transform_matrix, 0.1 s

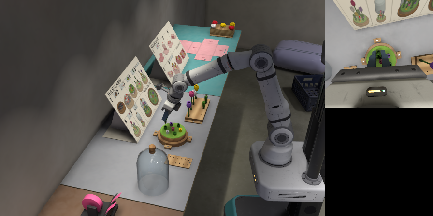R 611 -72 120, 31 -11 -94, -35 -94 0, 14. Camera 546 1463 1209, 4 -83 -56, -100 -4 -1
matrix: 0.884 -0.348 0.312 0.611 -0.329 -0.937 -0.114 -0.072 0.333 -0.002 -0.943 0.120; gripper: 0.014

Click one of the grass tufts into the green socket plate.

matrix: 0.882 -0.347 0.317 0.612 -0.329 -0.938 -0.112 -0.072 0.337 -0.006 -0.942 0.117; gripper: 0.011
